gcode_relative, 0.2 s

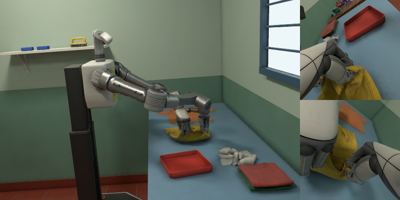R 664 -168 873, -1 0 -100, 25 97 0, 3, tips 18 44 132, 25 63 135, 6 64 135, -11 58 131. L 539 -169 871, 0 1 -100, -37 93 1, 2, tips 17 -43 133, 24 -61 135, 6 -62 135, -11 -57 131. Base. Camera 362 -1894 1482, 0 98 -22, 100 -1 -7

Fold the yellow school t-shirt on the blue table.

T1 G91 G1 X0.7 Y-20.1 Z-16.1 A0.0 B0.0 C0.0 S0.0
T2 G91 G1 X-0.4 Y-20.0 Z-15.9 A0.0 B0.0 C0.0 S0.0
